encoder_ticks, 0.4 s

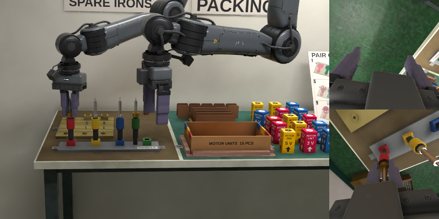R joints 24 -8 -13 56 11 -81 125, 544 -108 120, 1 1 -100, -87 50 0, 20. L joints -7 -5 8 110 -18 -102 9, 383 254 205, 0 0 -100, 0 -100 0, 94. Torso joints 647. Base. Camera 736 1310 528, -32 -91 -27, -94 33 3
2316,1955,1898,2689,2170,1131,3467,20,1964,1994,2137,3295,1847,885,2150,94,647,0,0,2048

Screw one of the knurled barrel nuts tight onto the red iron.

2325,1929,1905,2668,2312,1144,3694,14,1964,1994,2137,3295,1847,886,2150,94,648,0,0,2048
